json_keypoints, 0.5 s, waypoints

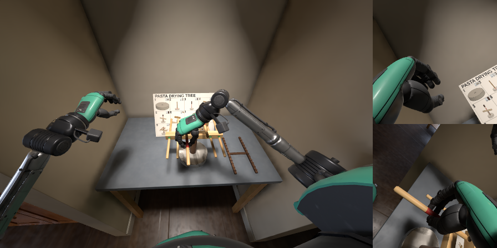R 398 -107 280, 2 -2 -100, 17 99 -1, 7, tips 15 35 124, 23 58 126, 6 57 125, -10 42 56, -22 42 51. L 547 134 402, 68 -39 -63, -60 19 -77, 20, tips 15 -30 125, 21 -64 125, 4 -64 125, -12 -65 122, -28 -67 109. Base. Head -15 40. Camera 93 -22 672, 72 -19 -67, -25 -97 1
{"right": {"points": [396.5, -105.1, 399.6, 396.1, -120.4, 279.8, 400.8, -93.4, 279.5], "thumb": [15.0, 35.3, 124.2], "index": [23.3, 58.0, 125.5], "middle": [5.8, 57.3, 125.4], "ring": [-9.9, 42.1, 55.9], "little": [-21.9, 41.6, 50.8]}, "left": {"points": [466.1, 180.6, 477.0, 535.3, 138.0, 386.5, 559.2, 130.3, 417.0], "thumb": [14.6, -29.6, 124.6], "index": [21.0, -64.1, 125.4], "middle": [4.1, -64.1, 125.3], "ring": [-12.4, -64.8, 121.7], "little": [-27.6, -67.1, 109.4]}, "base": [0.0, 0.0, 0.000], "head": [-0.256, 0.706]}

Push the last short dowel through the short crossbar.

{"right": {"points": [415.5, -107.9, 400.0, 416.3, -119.8, 280.2, 419.6, -100.1, 279.9], "thumb": [15.9, 46.2, 120.8], "index": [22.9, 55.1, 123.9], "middle": [5.9, 52.5, 123.2], "ring": [-10.0, 42.3, 55.8], "little": [-21.4, 41.6, 51.1]}, "left": {"points": [466.1, 180.4, 477.0, 534.8, 137.9, 386.0, 559.4, 130.1, 417.2], "thumb": [14.7, -28.8, 124.9], "index": [20.9, -64.7, 125.8], "middle": [4.1, -64.2, 125.4], "little": [-27.5, -67.6, 109.4]}, "base": [0.2, -0.5, 0.000]}
